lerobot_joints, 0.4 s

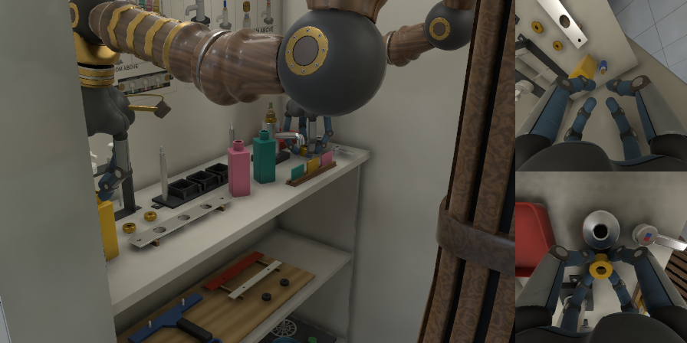R joints 53 8 -48 76 6 -81 -144, 562 -336 870, 1 0 -100, -75 67 -1, 40, tips 0 -30 179, 30 0 179, 0 30 179, -30 0 178. L joints -55 -23 60 112 15 -92 13, 474 420 1022, 13 9 -99, -97 -20 -14, 35, tips 0 27 179, 27 0 179, 0 -27 179, -27 0 179. Torso joints 715. Base. Camera -252 820 1354, 61 -70 -37, -75 -66 -1
{"right_j1.pos": 52.8, "right_j2.pos": 7.9, "right_j3.pos": -48.3, "right_j4.pos": 76.3, "right_j5.pos": 5.9, "right_j6.pos": -81.2, "right_j7.pos": -143.9, "right_grip.pos": 21, "right_thumb_x.pos": 0.0, "right_thumb_y.pos": -30.3, "right_thumb_z.pos": 178.5, "right_index_x.pos": 30.0, "right_index_y.pos": -0.1, "right_index_z.pos": 179.1, "right_middle_x.pos": 0.3, "right_middle_y.pos": 29.8, "right_middle_z.pos": 179.2, "right_ring_x.pos": -30.0, "right_ring_y.pos": 0.4, "right_ring_z.pos": 178.1, "left_j1.pos": -55.2, "left_j2.pos": -22.8, "left_j3.pos": 59.7, "left_j4.pos": 112.1, "left_j5.pos": 14.6, "left_j6.pos": -92.1, "left_j7.pos": 12.5, "left_grip.pos": 18, "left_thumb_x.pos": 0.0, "left_thumb_y.pos": 27.2, "left_thumb_z.pos": 179.1, "left_index_x.pos": 27.2, "left_index_y.pos": 0.1, "left_index_z.pos": 179.0, "left_middle_x.pos": 0.0, "left_middle_y.pos": -27.2, "left_middle_z.pos": 179.0, "left_ring_x.pos": -26.8, "left_ring_y.pos": 0.1, "left_ring_z.pos": 178.9, "t1.pos": 715.5, "forward.pos": 0.0, "left.pos": 0.0, "turn_left.pos": 0.0}

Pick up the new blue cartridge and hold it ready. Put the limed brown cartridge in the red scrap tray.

{"right_j1.pos": 53.2, "right_j2.pos": 7.2, "right_j3.pos": -47.9, "right_j4.pos": 78.9, "right_j5.pos": 5.3, "right_j6.pos": -83.4, "right_j7.pos": -143.9, "right_grip.pos": 28, "right_thumb_x.pos": 0.0, "right_thumb_y.pos": -36.8, "right_thumb_z.pos": 178.9, "right_index_x.pos": 38.0, "right_index_y.pos": -0.1, "right_index_z.pos": 178.1, "right_middle_x.pos": 0.3, "right_middle_y.pos": 37.2, "right_middle_z.pos": 178.5, "right_ring_x.pos": -37.2, "right_ring_y.pos": 0.4, "right_ring_z.pos": 178.5, "left_j1.pos": -54.2, "left_j2.pos": -22.9, "left_j3.pos": 59.0, "left_j4.pos": 108.6, "left_j5.pos": 15.4, "left_j6.pos": -87.5, "left_j7.pos": 11.4, "left_grip.pos": 18, "left_thumb_x.pos": 0.0, "left_thumb_y.pos": 27.4, "left_thumb_z.pos": 179.5, "left_index_x.pos": 27.5, "left_index_y.pos": 0.0, "left_index_z.pos": 179.1, "left_middle_x.pos": 0.0, "left_middle_y.pos": -27.5, "left_middle_z.pos": 179.1, "left_ring_x.pos": -27.6, "left_ring_y.pos": 0.0, "left_ring_z.pos": 179.1, "t1.pos": 715.5, "forward.pos": 0.1, "left.pos": 0.0, "turn_left.pos": 0.0}
